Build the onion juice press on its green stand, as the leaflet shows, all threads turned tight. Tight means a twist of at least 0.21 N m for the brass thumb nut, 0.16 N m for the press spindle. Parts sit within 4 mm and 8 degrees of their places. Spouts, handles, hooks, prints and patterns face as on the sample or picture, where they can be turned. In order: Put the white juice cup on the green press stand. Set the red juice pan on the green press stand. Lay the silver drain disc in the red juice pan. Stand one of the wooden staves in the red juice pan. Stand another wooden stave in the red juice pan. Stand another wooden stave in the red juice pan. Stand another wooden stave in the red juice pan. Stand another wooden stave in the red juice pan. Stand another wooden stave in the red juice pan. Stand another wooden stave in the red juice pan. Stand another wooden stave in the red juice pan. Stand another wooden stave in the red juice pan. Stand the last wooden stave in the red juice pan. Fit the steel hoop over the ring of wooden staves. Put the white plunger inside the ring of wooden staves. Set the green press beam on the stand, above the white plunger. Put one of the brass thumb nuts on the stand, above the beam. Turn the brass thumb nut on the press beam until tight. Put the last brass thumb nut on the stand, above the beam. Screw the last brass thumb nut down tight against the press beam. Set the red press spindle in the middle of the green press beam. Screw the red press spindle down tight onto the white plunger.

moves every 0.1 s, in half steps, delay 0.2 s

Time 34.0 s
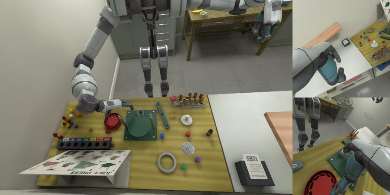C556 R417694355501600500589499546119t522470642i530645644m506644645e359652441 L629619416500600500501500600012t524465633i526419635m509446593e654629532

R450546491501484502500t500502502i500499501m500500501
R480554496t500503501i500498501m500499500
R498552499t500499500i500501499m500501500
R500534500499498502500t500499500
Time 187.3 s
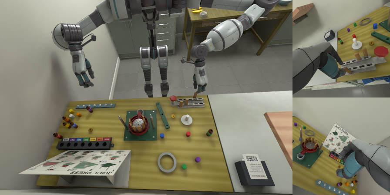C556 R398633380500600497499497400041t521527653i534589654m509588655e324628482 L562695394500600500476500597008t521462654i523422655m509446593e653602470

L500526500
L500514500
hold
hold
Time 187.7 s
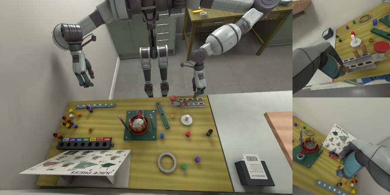C556 R398633379500600497499497400041t521527653i534589654m509588655e324628482 L562702394500600500476500597008t521462654i523422655m509446593e652604468

Lt500497500i500502500
Lt500493500i501505500
Li501505500
Lt500494500i501505500
Lt500494500i500505500
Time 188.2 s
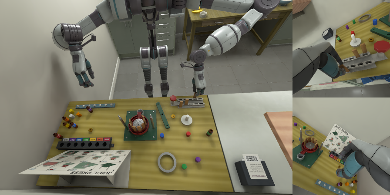C556 R398633379500600497499497400041t521527653i534589654m509588655e324628482 L562702394500600500476500597002t521458654i524425655m509446593e652604468

Lt500495500i500505500
Lt500497499i500503499
Lt501493497i501508497m500500498
Lt501487495i502512495m500501496
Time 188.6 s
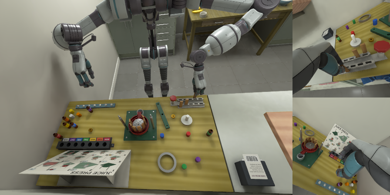C556 R398633379500600497499497400041t521527653i534589654m509588655e324628482 L562702394500600500476500597000t521453654i524429656m509446593e652604468

Lt502486495i503514495
Lm500500496
Li502514495m500500496
Lm500500496
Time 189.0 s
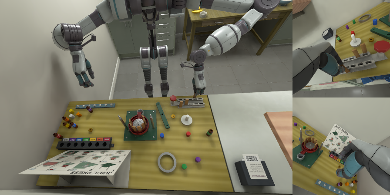C556 R398633379500600497499497400041t521527653i534589654m509588655e324628482 L562702394500600500476500597000t521452653i525430655m509447589e652604468

Lm500500496
hold
L500498500m500500496
L500490500
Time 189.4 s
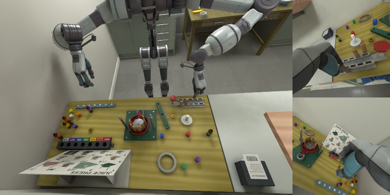C556 R398633379500600497499497400041t521527653i534589654m509588655e324628482 L562702394500600500476500597000t521452653i524430655m509446584e652604468

L500480500e503488503
L500472500m500499498e503484505
L500466500
L500458500
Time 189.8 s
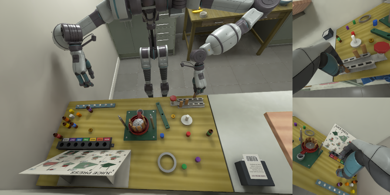C556 R398633379500600497499497400041t521527653i534589654m509588655e324628482 L562699394500600500476500597000t521452653i524430655m509446580e652602469

L499450502500500500500
L496426501500498500500
L486406498500496500500
L452414492500492500500e482472449
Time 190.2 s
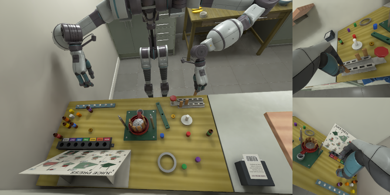C556 R398633379500600497499497400041t521527653i534589654m509588655e324628482 L561687394500600500475500597000t521452653i524430655m509445579e654599472

L417438485500486500500e452476389
L392472478502480499500e425490348
L380494474502478499500e403502337
L378510475502478499500e386512338
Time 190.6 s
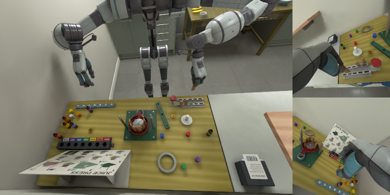C556 R398633380499600497499497400041t521527653i534589654m509588655e324628482 L550673392499600499468501595000t521452653i524430655m509445579e645595454

L378508475500478500500e375514353
L378506474500476500500e368518370
L378502469498476499500e363520385
L380506462500476500500e361510399
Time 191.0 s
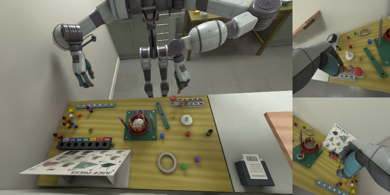C556 R398633379499600497499497400041t521527653i534589654m509588655e324628481 L524675386500600500452500588000t521452653i524430655m509445579e620598422

L382506456500478500500e358480411
L386500449500478500500e356450423
L392498444500478500500e358444438
L395498439500476500500e364456452
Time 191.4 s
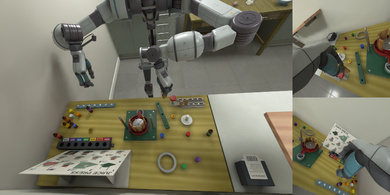C556 R398633379499600497499497400041t521527653i534589654m509588655e324628481 L496675376500600500436500577000t521452653i524430655m509445579e589595403

L397494433498476499500e373482466
L401494428498478501500e380504474
L403498427499478502500e387516480
L409498428499478502500e390518485
